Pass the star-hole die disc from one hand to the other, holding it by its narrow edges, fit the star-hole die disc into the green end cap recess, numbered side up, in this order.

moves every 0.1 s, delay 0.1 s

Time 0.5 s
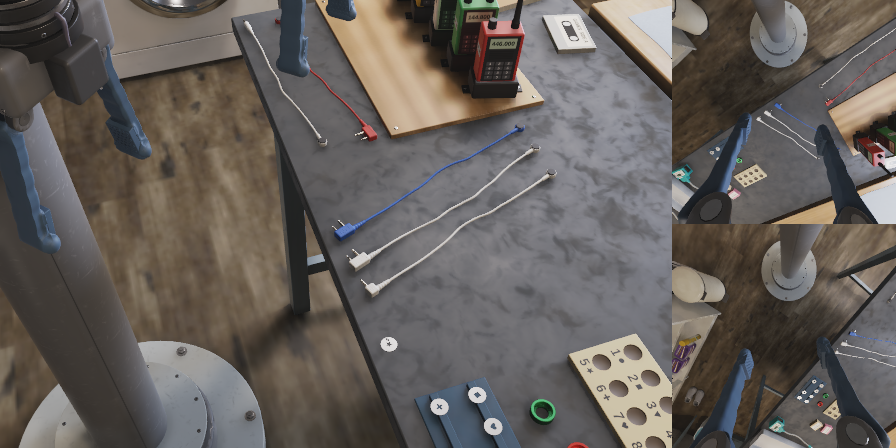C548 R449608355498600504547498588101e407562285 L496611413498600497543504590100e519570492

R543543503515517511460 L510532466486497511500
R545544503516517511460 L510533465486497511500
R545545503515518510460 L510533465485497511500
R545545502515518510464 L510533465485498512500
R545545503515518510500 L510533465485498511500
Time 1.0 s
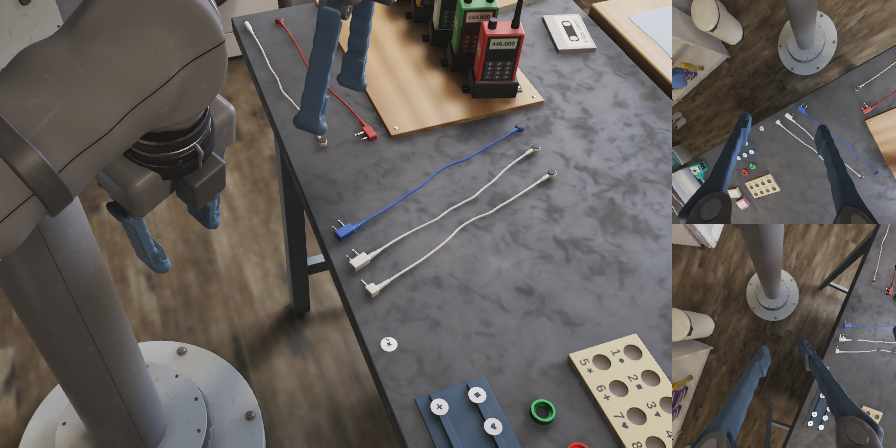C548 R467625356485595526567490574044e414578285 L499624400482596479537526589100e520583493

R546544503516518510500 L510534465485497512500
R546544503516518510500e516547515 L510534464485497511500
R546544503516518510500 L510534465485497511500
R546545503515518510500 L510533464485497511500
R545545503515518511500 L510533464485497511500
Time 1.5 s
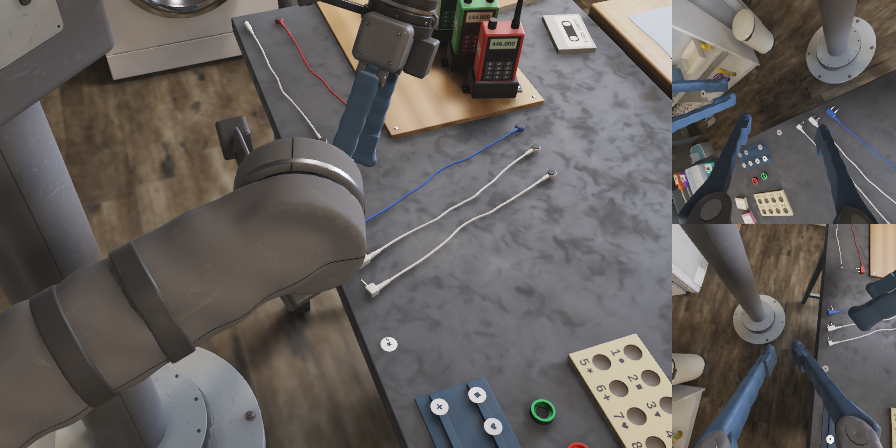C548 R484641357481585549583488554025e420595290 L503637387469587461529547583100e519596494

R546545503515518511500 L510533464485497512500
R546544503516518510500 L511533465485497511500
R546544503515518510500 L511533465485497511500
R545543502515518510500 L510533466485497511500
R543541502514517510500 L510531467486497510500
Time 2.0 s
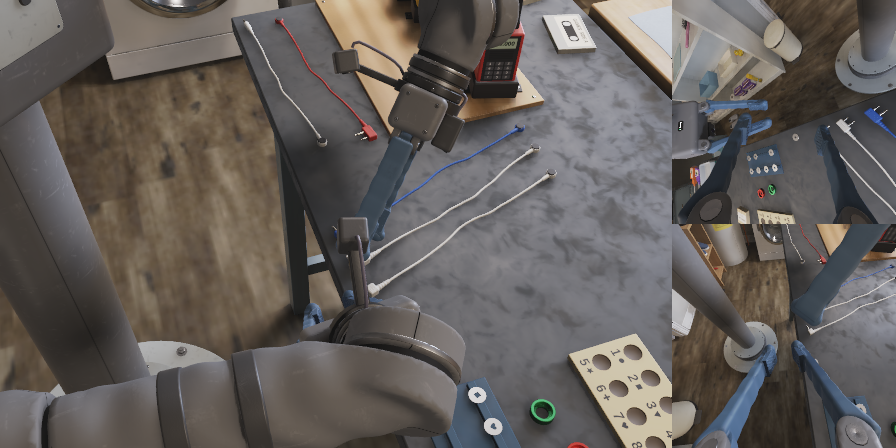C548 R501658358483570569595493531025e428608301 L507649373458573445518565574100e517609491

R538536502512515508500 L509527471488497509500
R532529502510513506500 L507522476490498507500
R524521502507510504500 L505516482492498505500
R516514501505507503500 L503511488
R510508501 L502507493497499502500
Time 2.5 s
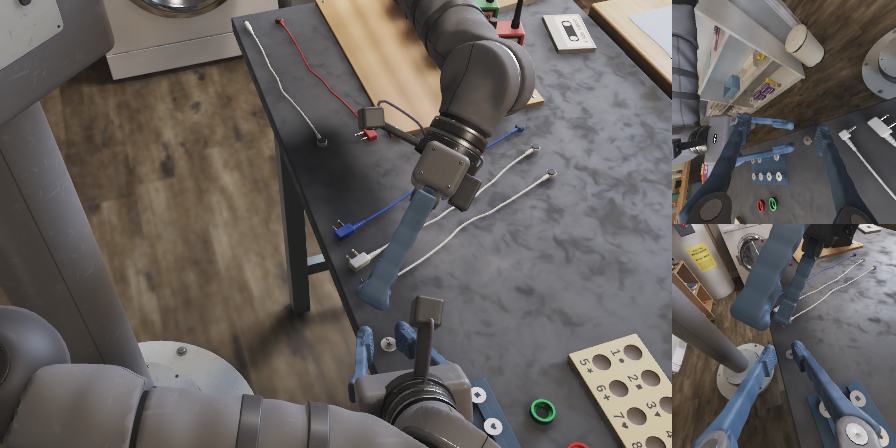C548 R513670359489557581599499514025e439614317 L510658363452559435508576564100e515621485

hold
hold
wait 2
R500500500
hold
hold
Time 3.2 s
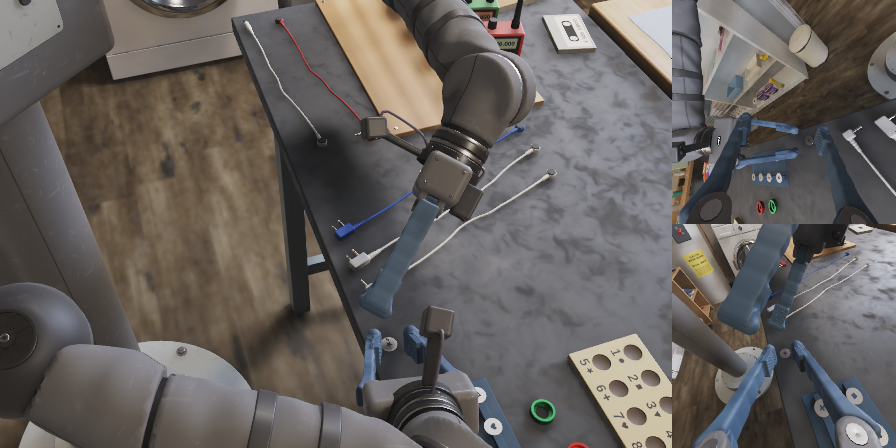C548 R515672359491556582599500511025e442614322 L510660362452558434507578563100e514623484

L500500499
L500503496
L501506492
L501509488
L502511485
L502510485
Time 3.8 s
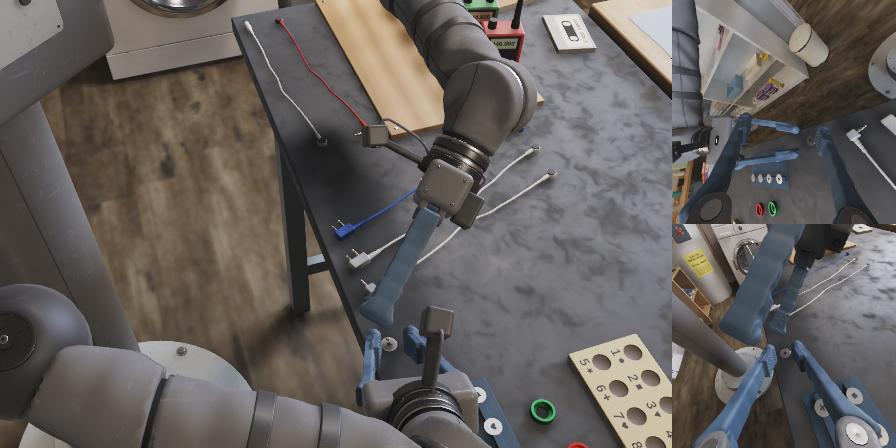C548 R515672359491556582599500511025e442614322 L510661360452558434507578563100e514624483

L502509488
L501507491
L501505494
L500504497
L500503498
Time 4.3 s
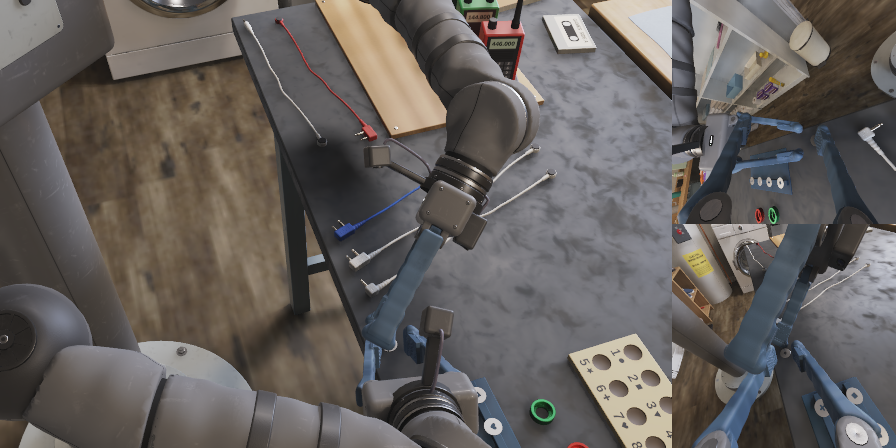C548 R515672359491556582599500511025e442614322 L511664356452558434507578563100e514625478

L500503500
L500503500
L500503501
hold
L500502502
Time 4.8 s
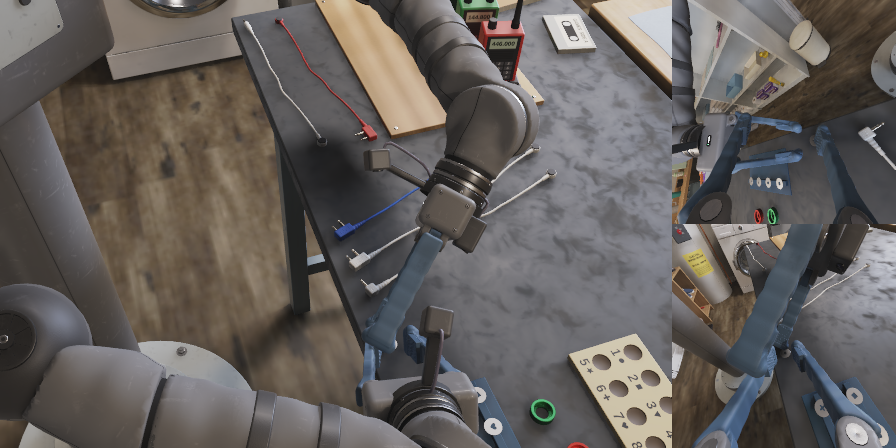C548 R515672359491556582599500511025e442614322 L511665356452558434507578563100e514626477

hold
L499502502
hold
hold
hold
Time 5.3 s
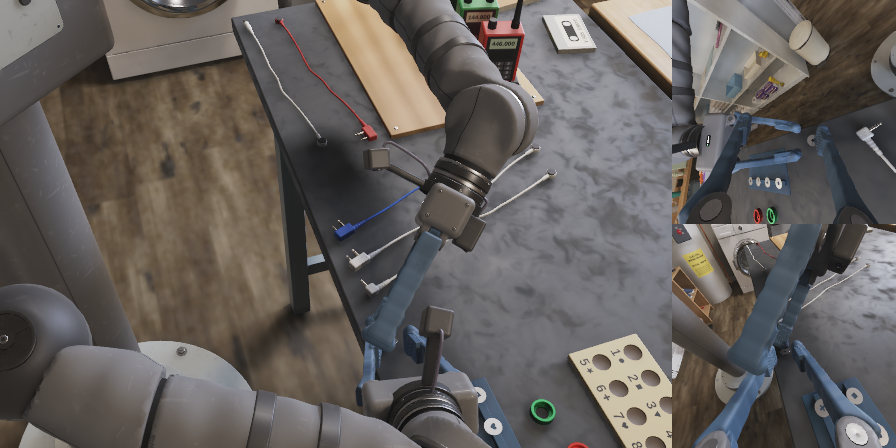C548 R515672359491556582599500511025e442614322 L511665356452558434507578563100e514626478

hold
hold
L500501500
R500502502
R499505507500499500500
R498508511500498500500
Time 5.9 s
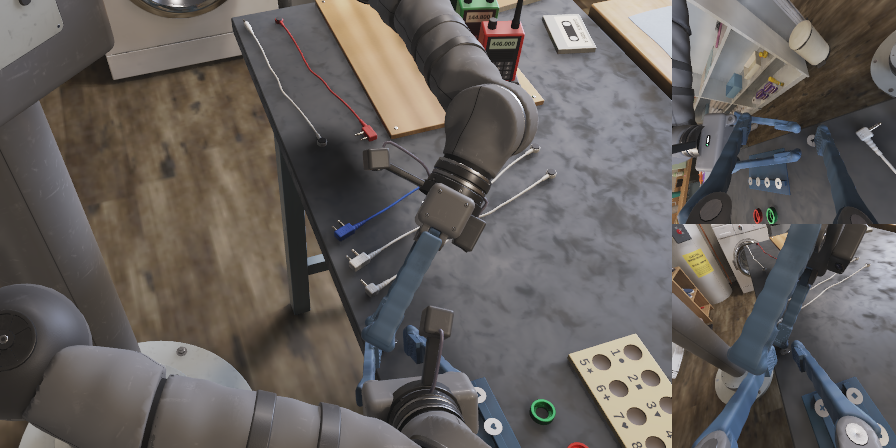C548 R515672359491556582599500511025e442614322 L511665356452558434507578563100e514626478

R498509513
R498508511500498500500
R499506508
R500504505
R500503503
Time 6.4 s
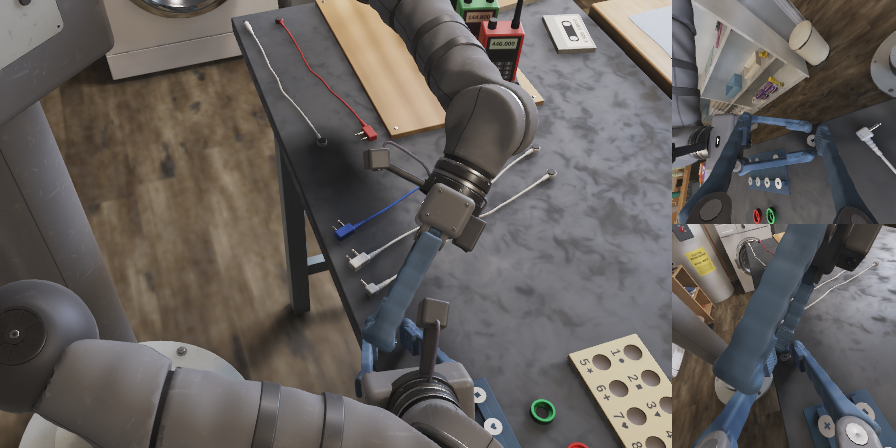C548 R515675363489556582599500514025e443616324 L511665356452558434507578563100e514626478

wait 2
R500501500500500500490
R500501500500500500490
R500501500500500500490
hold
R500500500500500500493
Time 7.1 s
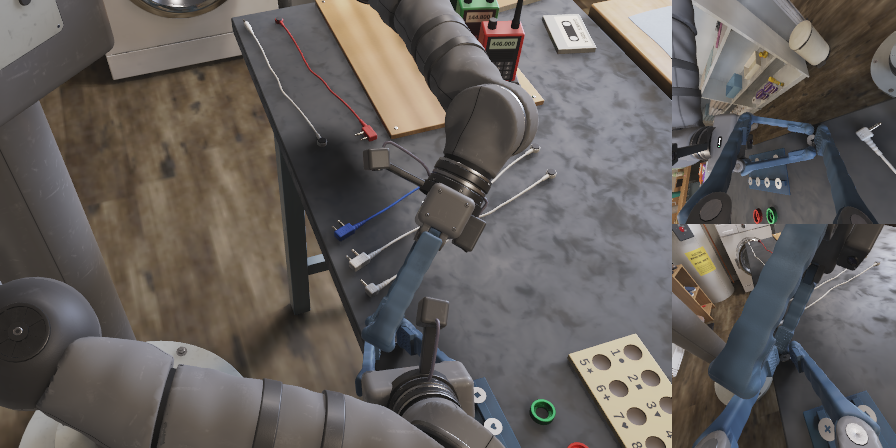C548 R515675363489556582599500514017e443616325 L511665356452558434507578563100e514626478

hold
hold
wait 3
R502494491 L499492509
R503488483501502502500 L498483519
R506485482501506507500 L497475527501498497500
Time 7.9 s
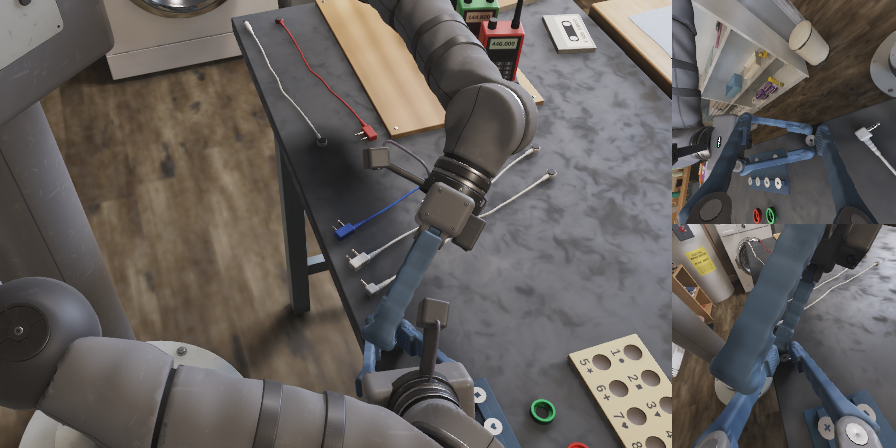C548 R515675363489556582599500514017e443616325 L511665356452558434507578563100e514626478

R508485488502511512500 L498475529503497493500
R509487495503515516500e506494509 L499482523505494488500
R510488499503517518500e500499500 L501490517507492484460
R510489499504518518500e498501495 L502496511509491482460
R511489499504518519500e496502492 L503499508510490480460
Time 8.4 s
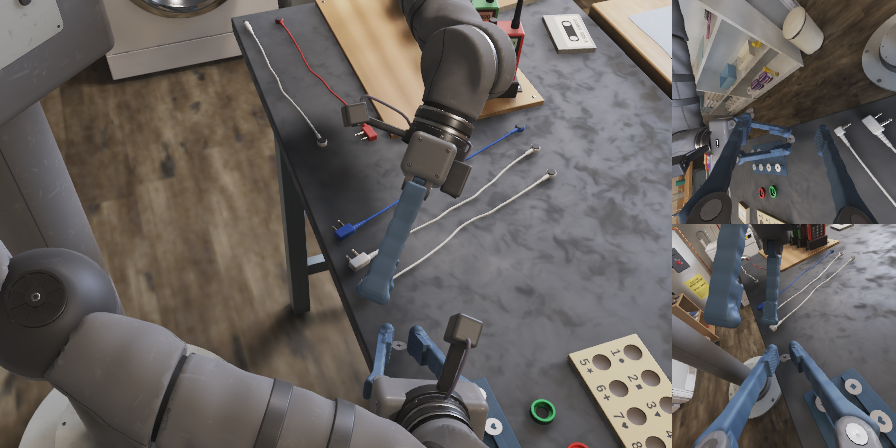C548 R517670359492552585599514501017e446612329 L510658366462565434511574566100e514619489

R512489499504519519500 L504500506510490479500
R512489500504519519500 L505500504510489479500
R512489500504519518500 L506500502509489479500
R511489500504519518500 L506500500509489479460
R511489499504518518500 L506500499510489479467
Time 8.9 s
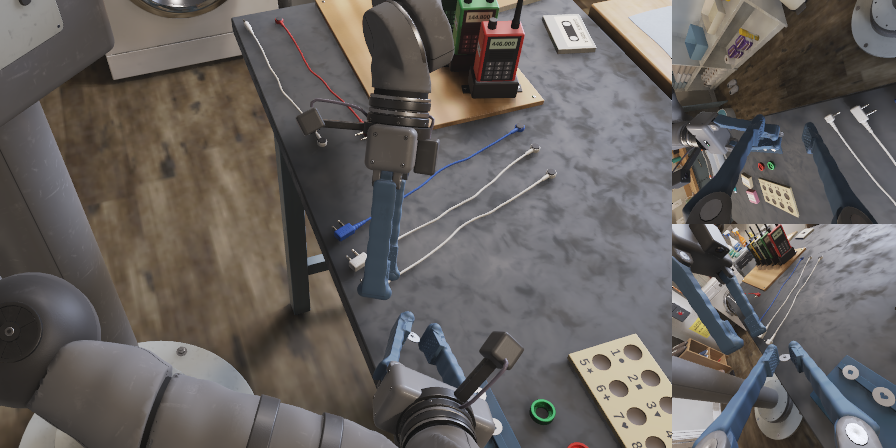C548 R522665359502547588589540477017e444614324 L512658368492580441520559578054e516612490

R511489499504518519500 L507500497510489478500
R512489499504519519500 L508500495510489478500
R511489500504519519500 L509500494510489478500
R511489499504519518500 L509500491510489478500
R511489499504519518500 L508500489510489479500e515458444
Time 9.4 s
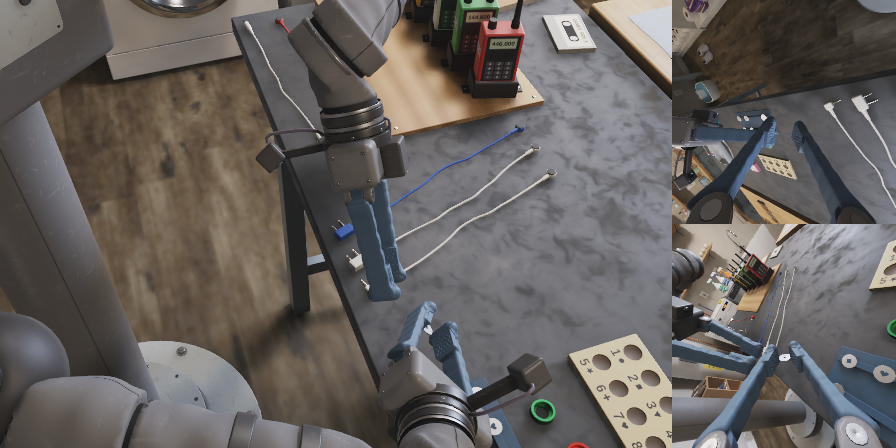C548 R526661358512544589568562461017e438617317 L514658367523585453523543587027e520608480

R511490499504518518500 L508501487510489479500e514429432
R510490500504517517500 L511500487510489479500e509409422
R508491499503514514500 L513500489510489479500e498412419
R507493500503511511500 L515500491510490480500e489427422
R505495500502508508500 L512500493508491483500e484448433
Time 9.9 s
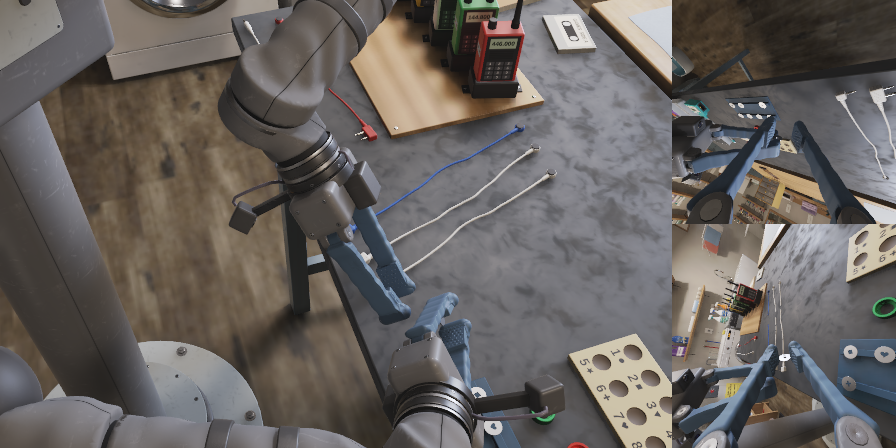C548 R530657358521543587543576452017e434619312 L517659362551580468520526595027e524586455

R503497500501505506500 L510499493507493486500e484465446
L506499495505495490500e486477461
L504499496e489484473
L502500498502498497500
hold
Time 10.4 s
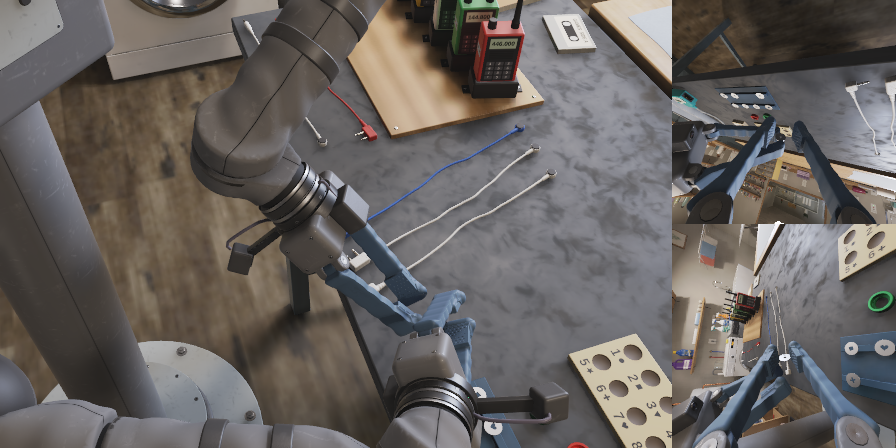C548 R531656358524544587536579450017e433620311 L521658359565572478516516597027e519571435

hold
hold
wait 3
L504500499500500501500
L507501499501500502500
L512501498501500503500
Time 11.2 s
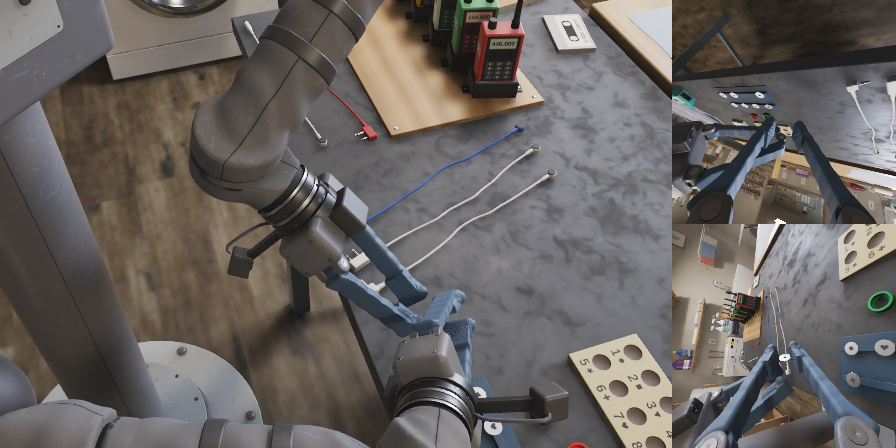C548 R531656358524544587536579450017e433620311 L521659359566572478515516598027e518570433

L514502498502500504500
L514502498
L512501498
L509501499
L506500499
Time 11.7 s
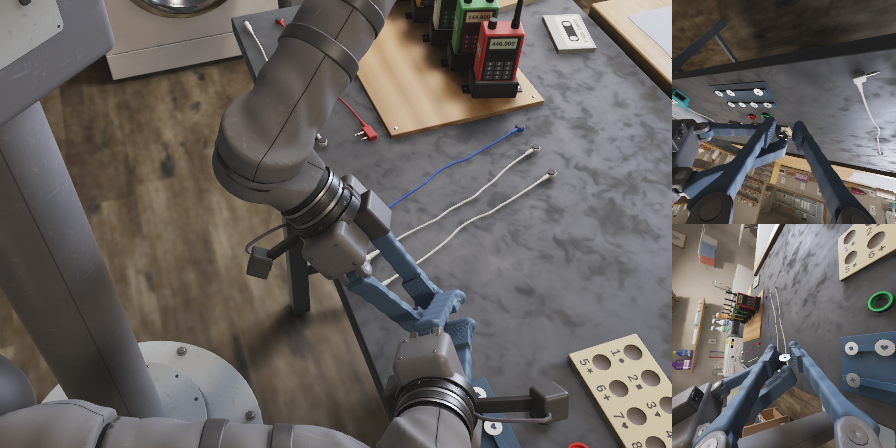C548 R531656358524544587536579450017e433620311 L525659358563575480514514598027e519571436

hold
hold
hold
L500500500500500500487
hold
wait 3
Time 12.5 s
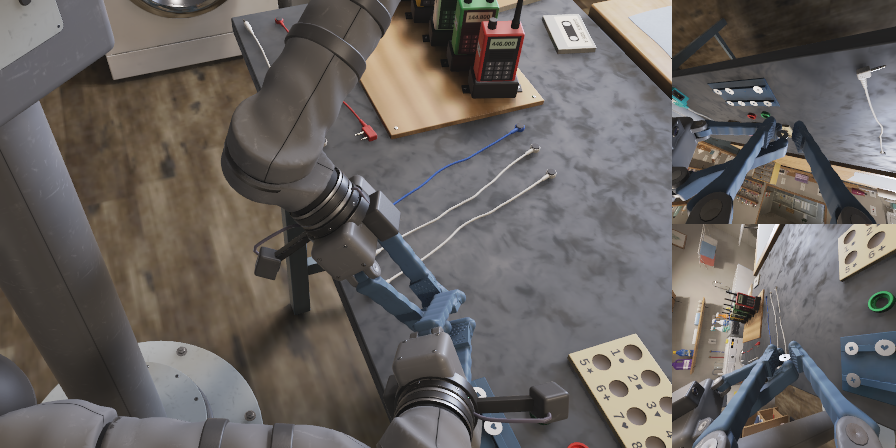C548 R531656358524544587536579450017e433620311 L527659358563575480514514598027e519571437

hold
hold
L500500500500500500495
hold
hold
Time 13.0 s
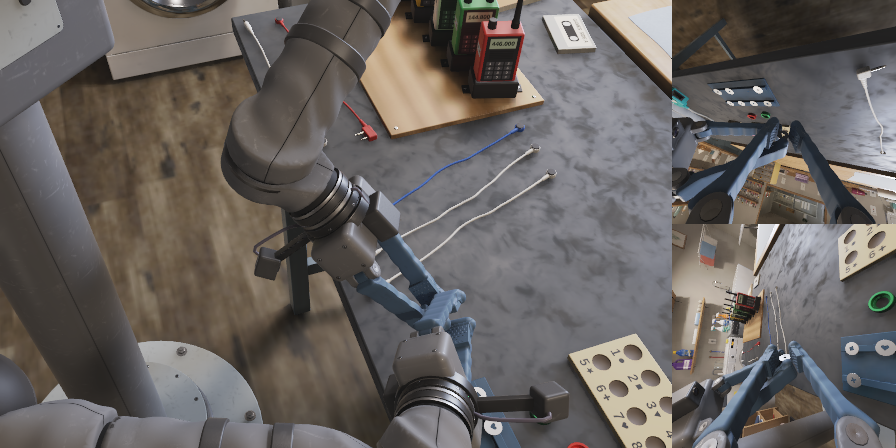C548 R531656358524544587536579450017e433620311 L527659358563575480514514598017e519571437

R500501500500500500517
hold
hold
R500500500
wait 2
R505496498
R515490496
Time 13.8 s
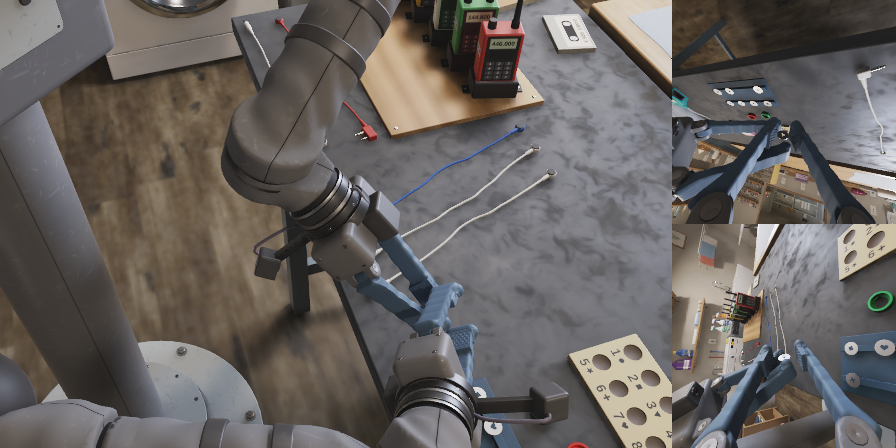C548 R531656358524544587536579450034e433620311 L527659358563575480514514598017e519571437

R514483485 L507502500501501501500
R502478468 L519507500503504502500
R485476452 L534513496506507504500
R473477441 L548519488508510505500
R466483440 L553522478509511506500
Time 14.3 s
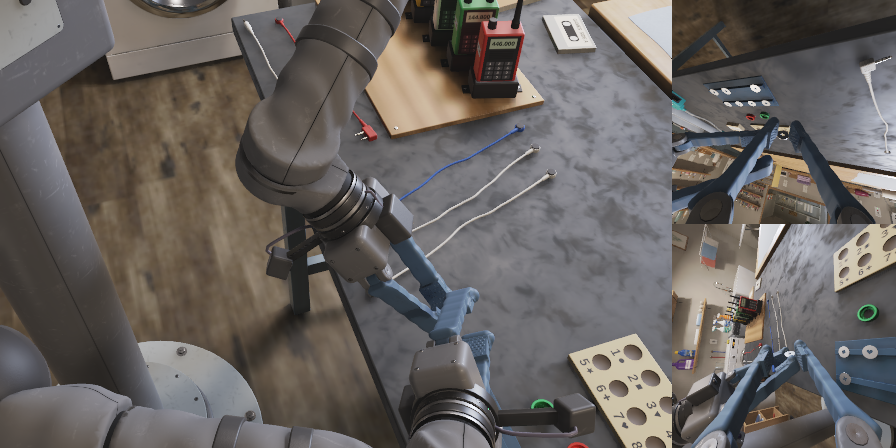C548 R533652353523544587536579450034e436613312 L530660358562576480516513598017e520572438

R464492443 L551521467509511506500
R465502451 L542519462507510505500
R469510462 L532514462506508503500
R476513475 L522510469504506502500
R483512485 L514506478
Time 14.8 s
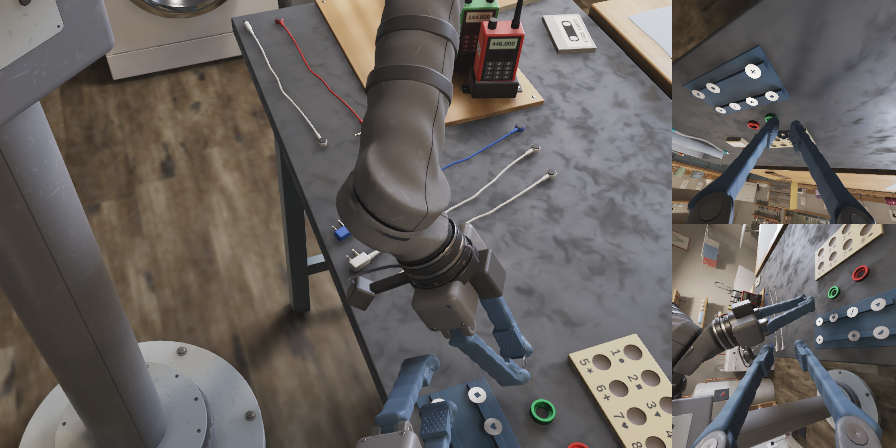C548 R520648330524544587536579450034e425612299 L549668347553583483529502596017e519579434

R490508492 L508504486501502501500
R495505496500500500500
L502501497500501500500
hold
R500500500
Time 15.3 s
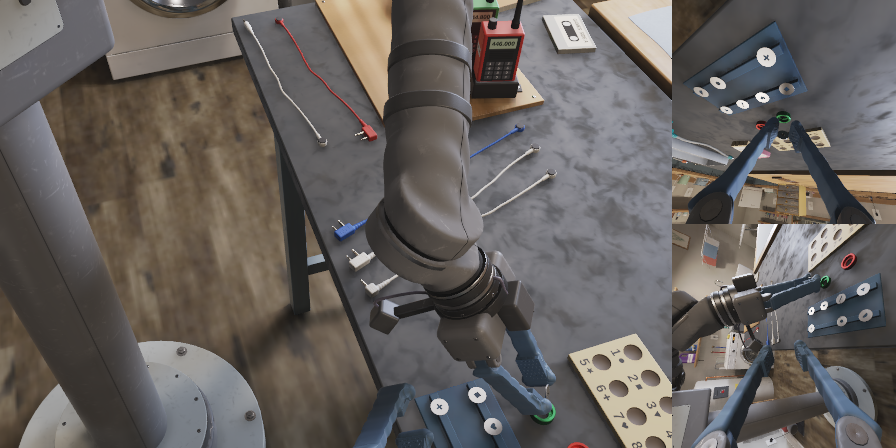C548 R516651327524544587536579450034e421614297 L552670341551584483532500595017e518581429

L500500500
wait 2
L501503499
L502506499
L503509498
L504511498
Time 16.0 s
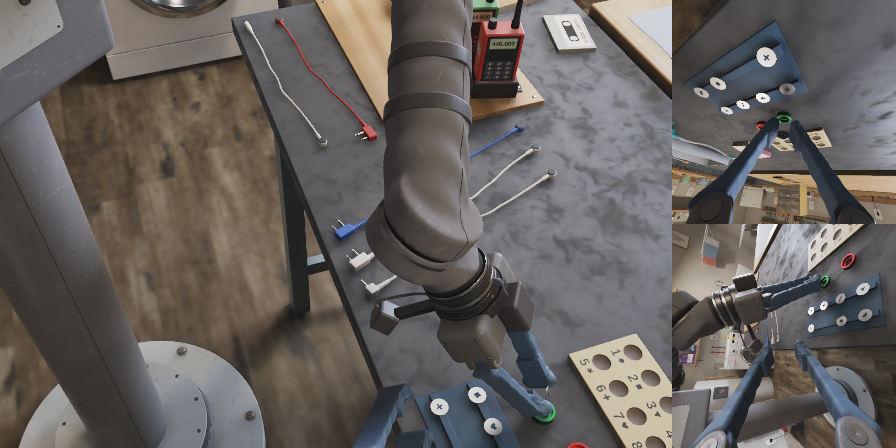C548 R516651327524544587536579450034e421614297 L553671341552584482532500595017e517582429

L504510498
L503509498
L502507499
hold
hold
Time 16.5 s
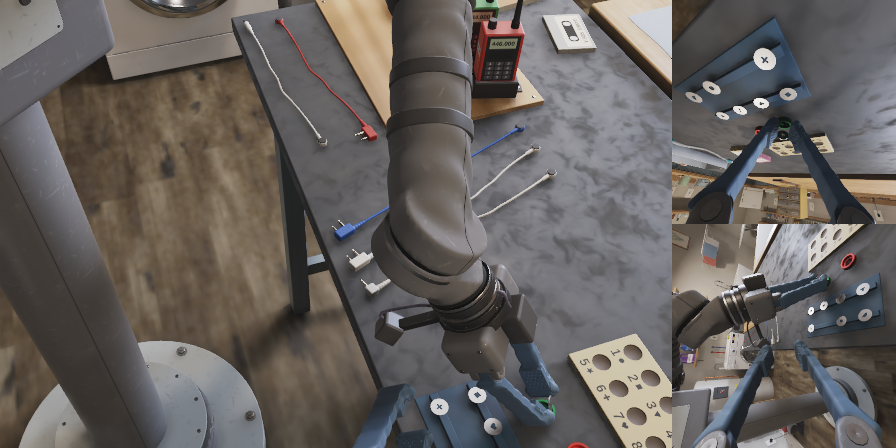C548 R516651327524544587536579450034e421614297 L554674340552584482532500595017e517584427

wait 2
L500501500
L500502500
hold
L500501499500500500510
L500501500500500500507
hold
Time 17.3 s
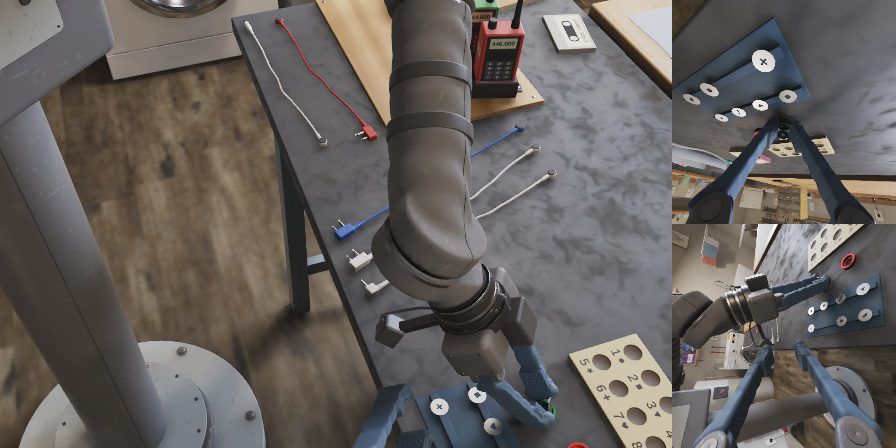C548 R516651327524544587536579450034e421614297 L554675340552584482532500595017e517585427

hold
hold
hold
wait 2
L499487501
L496473503500500500521
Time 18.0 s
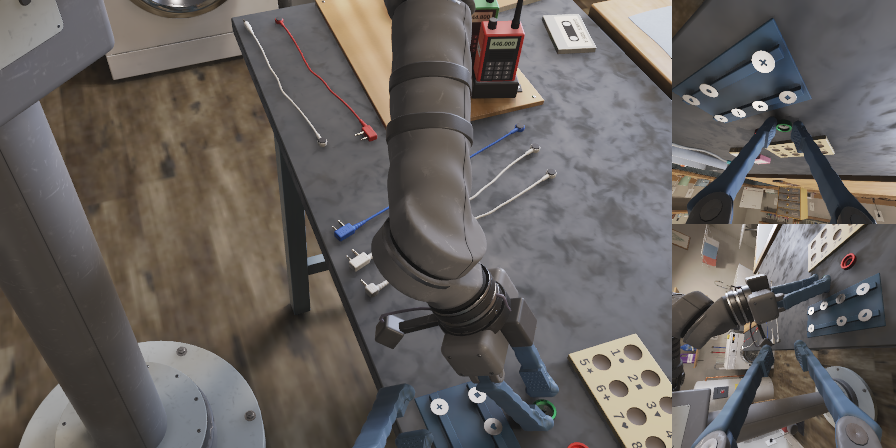C548 R516651327524544587536579450034e421614297 L554675340552584482532500595024e517585427

L488460509
L480456516
L476460519e505469521
L478467518
L483477513
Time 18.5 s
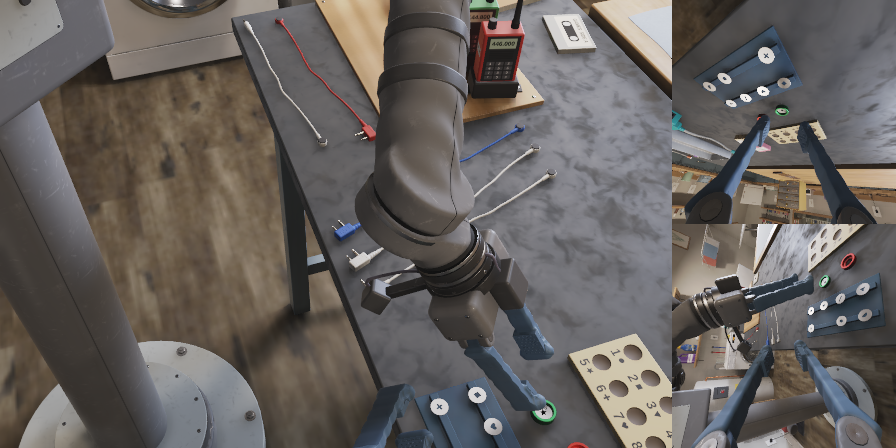C548 R516651327524544587536579450034e421614297 L549663344552584482532500595045e519575432

L489485509
L494492505
hold
hold
L499500501
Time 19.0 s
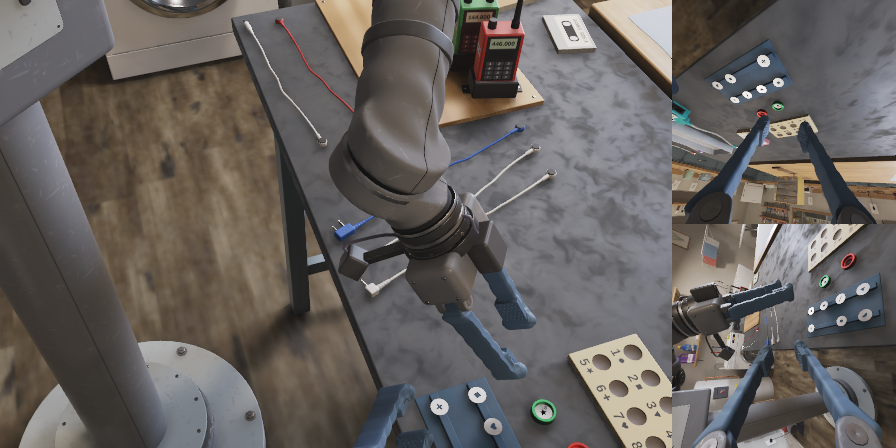C548 R516651327524544587536579450034e421614297 L545656347552584482532500595045e519570436

hold
hold
L500500500
hold
hold
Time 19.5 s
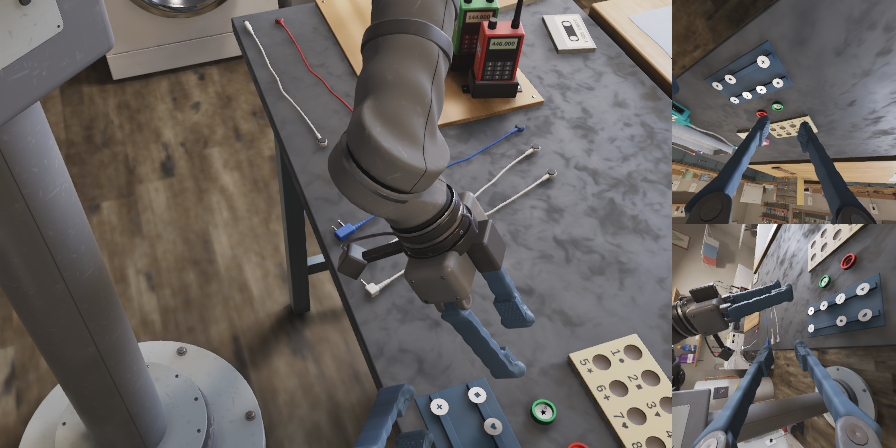C548 R516651327524544587536579450034e421614297 L545656348552584482532500595045e519570436

hold
hold
hold
hold
hold
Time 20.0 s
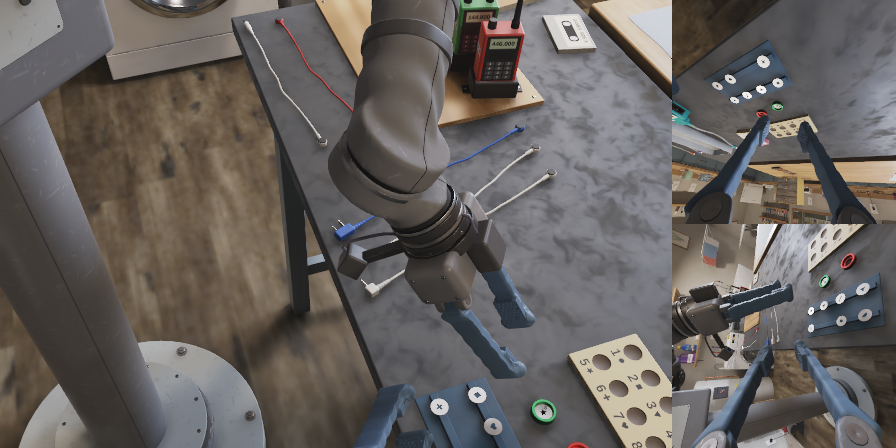C548 R516651327524544587536579450034e421614297 L545656347552584482532500595045e519570436

done
